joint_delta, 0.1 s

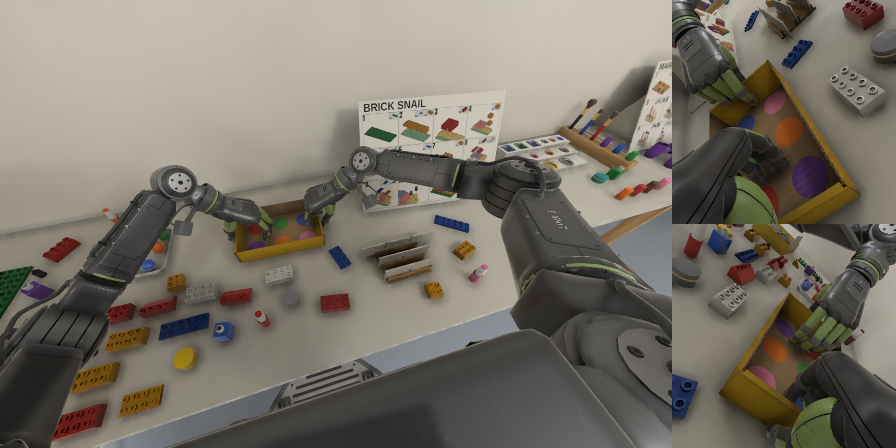R joints 76 39 -89 86 115 -50 -58, 492 -74 18, 4 13 -99, 2 99 13, 3, tips 16 33 125, 16 59 124, 7 44 58, -10 43 56, -22 41 51. L joints 52 29 -45 85 79 -86 -50, 491 110 18, 1 7 -100, 1 100 7, 61, tips 15 -7 124, 21 -83 125, 4 -83 125, -13 -78 121, -28 -80 109. Torso joints 331. Base. Head -15 51. Camera 89 -21 514, 61 -16 -78, -26 -97 0

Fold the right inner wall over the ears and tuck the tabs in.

R481490492480500499486497t500508498i501495499m500500506r500500500l500500500 L498497488492488496498499t500499500i501500501m500499500r500500500l500500500 T499 B500500500
